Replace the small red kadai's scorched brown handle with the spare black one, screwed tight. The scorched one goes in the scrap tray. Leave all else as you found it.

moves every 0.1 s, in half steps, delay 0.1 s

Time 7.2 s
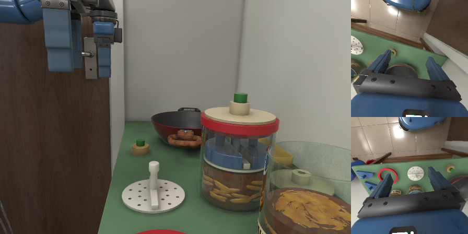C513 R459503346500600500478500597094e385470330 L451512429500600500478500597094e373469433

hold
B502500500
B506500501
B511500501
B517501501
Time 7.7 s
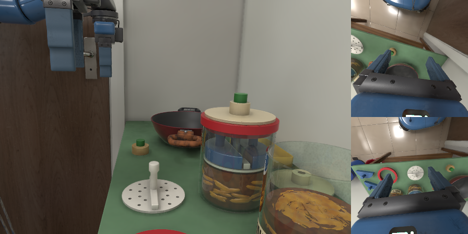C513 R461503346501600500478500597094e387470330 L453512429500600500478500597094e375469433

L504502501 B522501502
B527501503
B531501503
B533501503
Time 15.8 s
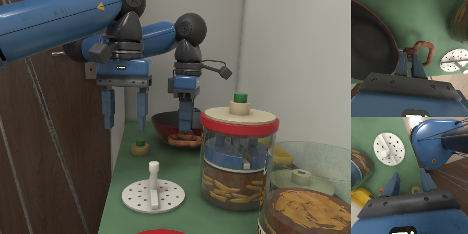C513 R475533373500600500400500509054e411494330 L506541404500600500478500403016e433491435

hold
hold
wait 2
L499508502
L499514502500500500484
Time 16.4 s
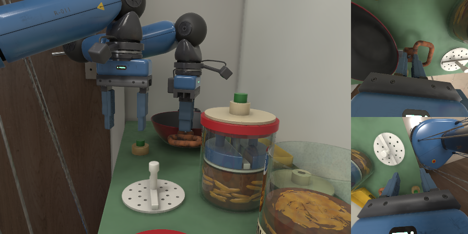C513 R475533373500600500400500509054e411494330 L506541404500600500478500403016e433491435

hold
L500502500
hold
hold
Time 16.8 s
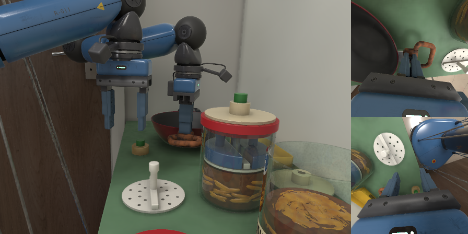C513 R475533373500600500400500509054e411494330 L506543405500600500478500403008e433492435

hold
L500500500500498500500
L500500500500486500500
L500500500500472500500
L500500500500466500500
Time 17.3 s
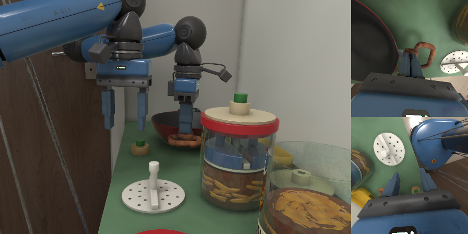C513 R475533373500600500400500509054e411494330 L506543405500600500488500401008e433492435

L500500500500468500500
L500500500500480500500
hold
hold
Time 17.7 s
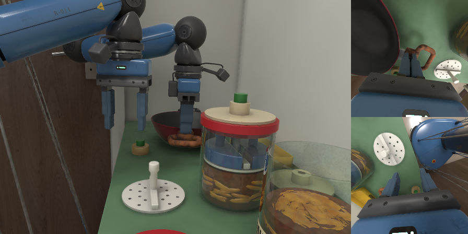C513 R475533373500600500400500509054e411494330 L506543404500600500504500400008e433492435

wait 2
L500500500500474500500
L500500500500444500500
L500500500500420500500
L500500500500404500500
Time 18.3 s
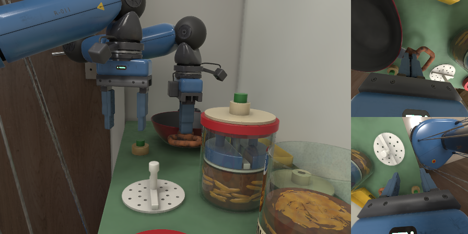C513 R475533373500600500400500509054e411494330 L506543404500600500532500405008e433492436

L500500500500398500500
L500500500500396500500
L500500500500396500500
L499500502500396500500
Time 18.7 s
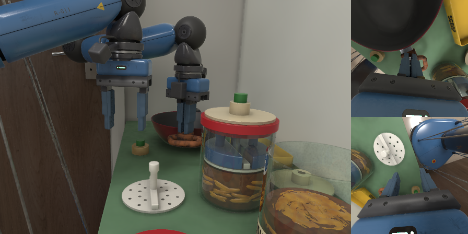C513 R475533373500600500400500509054e411494330 L506543404500600500584500446008e433492436

L499500502500394500500
L500500500502394501500
L500500500502396501500
L500500500500396500500
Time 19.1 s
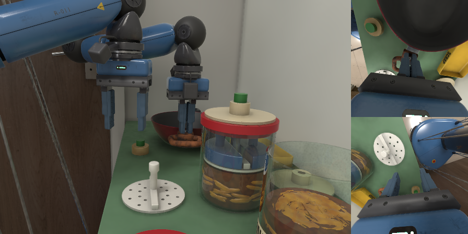C513 R475533373500600500400500509054e411494330 L506543404500600500597500523008e433492436

L500500500500396500500
L500500500500396500500
L500500500500396500500
L500500500500396500500
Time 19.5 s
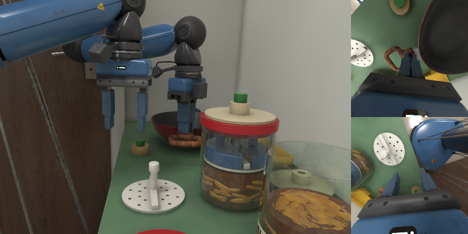C513 R475533373500600500400500509054e411494330 L506543404500600500543500590008e433492436

L500500500500394500500
L498500499500394500500
L498500499500396500500
L500500500500396500500
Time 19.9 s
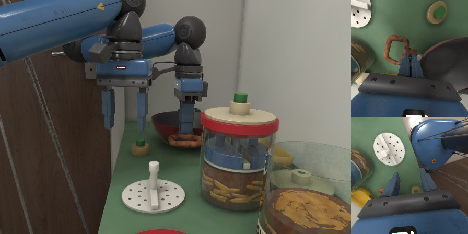C513 R475533373500600500400500509054e411494330 L506543405500600500465500594008e433492436

L500500500500396500500
L500500500500396500500
L500500500500396500500
L500500500500394500500
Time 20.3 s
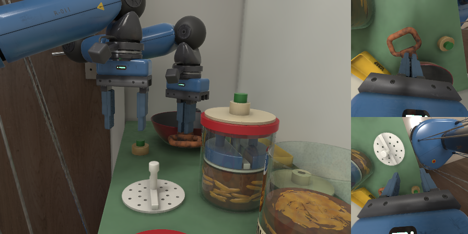C513 R475533373500600500400500509054e411494330 L506543405500600500413500549008e433492436

L500500500500394500500
L500500500500396500500
L500500500500396500500
L500500500500398500500
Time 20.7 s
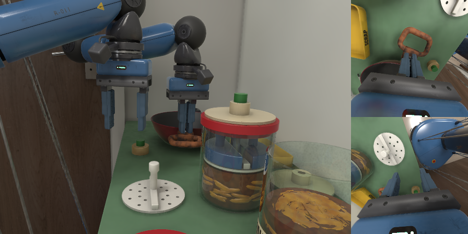C513 R475533373500600500400500509054e411494330 L506543405500600500407500462008e433492436

L500500500500414500500
L500500500500434500510
L500500500500462500507
hold
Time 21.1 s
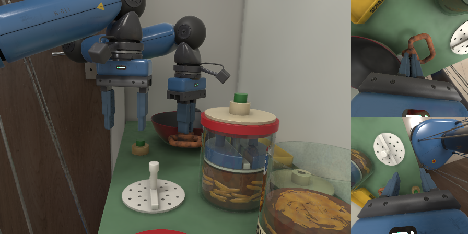C513 R475533373500600500400500509054e411494330 L506543404500600500444500417008e433492436

hold
L500500500500500500500
hold
L500500500
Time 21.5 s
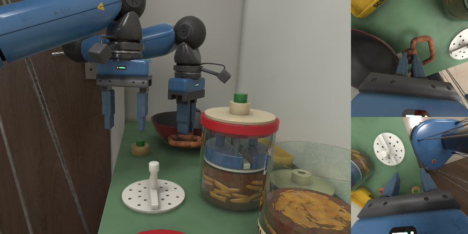C513 R475533373500600500400500509054e411494330 L506543404500600500446500416015e433492436

hold
hold
hold
L500500500500526500500
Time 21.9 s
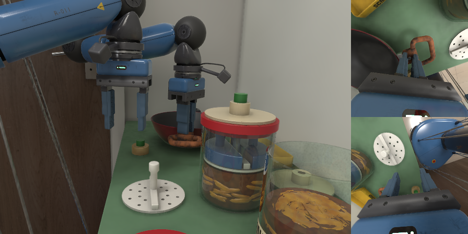C513 R475533373500600500400500509054e411494330 L506543405500600500446500416015e433492436

L500500500500556500500
L500498500500578500500
L500498500500594500500
L500498500500602500500
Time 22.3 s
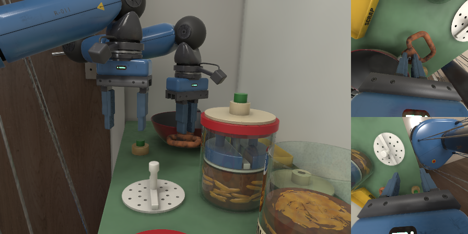C513 R475533373500600500400500509054e411494330 L506543405500600500414500449015e433492436

L500500500500604500500
L500500500500604500500
L498500499500602500500
L498500499500602500500
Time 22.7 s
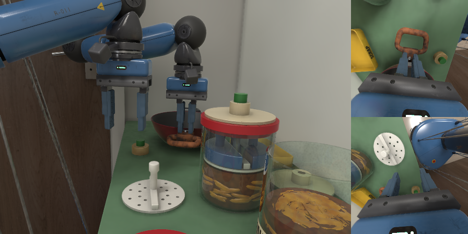C513 R475533373500600500400500509054e411494330 L506543404500600500403500525015e433492435

L500500500500604500500
L500500500500604500500
L500500500500602500500
L500500500500602500500
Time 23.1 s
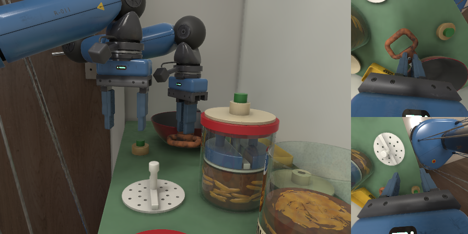C513 R475533373500600500400500509054e411494330 L506543404500600500450500586015e433492435

L500500500500602500500
L500498500500604500500
L499498502500604500500
L500500500500602500500
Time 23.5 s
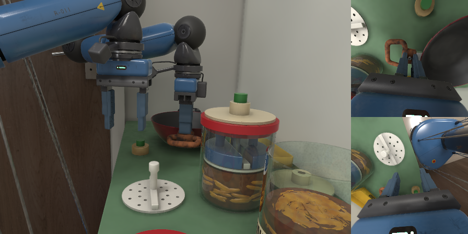C513 R475533373500600500400500509054e411494330 L506543404500600500535500594015e433492436

L500500500500602500500
L500500500500604500500
L500500500500604500500
L500500500500602500500
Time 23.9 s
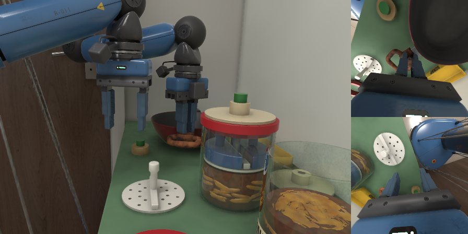C513 R475533373500600500400500509054e411494330 L506543404500600500591500541015e433492436

L500500500500602500500
L500500500500604500500
L500500500500604500500
L500500500500604500500
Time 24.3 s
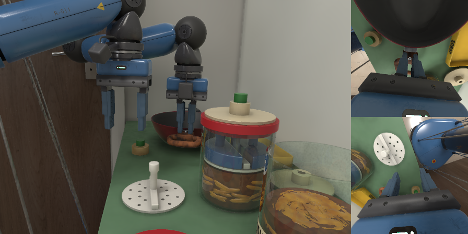C513 R475533373500600500400500509054e411494330 L506543404499600500597500474015e433492435

L500500500498600499492
L500500500498586499500
L500500500500560500500
L500500500500510500500
